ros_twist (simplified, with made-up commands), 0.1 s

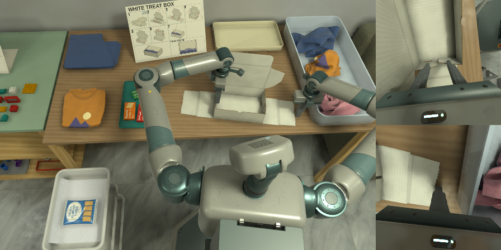R 626 -309 772, 1 -1 -100, 6 -100 1, 0. L 636 107 846, 0 0 -100, -100 1 0, 56. Base. Camera -260 169 1981, 53 5 -85, 11 -99 1

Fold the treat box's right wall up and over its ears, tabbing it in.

right_twist: {linear: {x: -0.001, y: 0.000, z: 0.000}, angular: {x: 0.00, y: -0.06, z: 0.00}}
right_gripper: {position: 0.000}
left_twist: {linear: {x: 0.000, y: 0.000, z: 0.000}, angular: {x: 0.00, y: 0.00, z: 0.00}}
left_gripper: {position: 0.056}
cmd_vel: {linear: {x: 0.000, y: 0.000}, angular: {z: 0.00}}
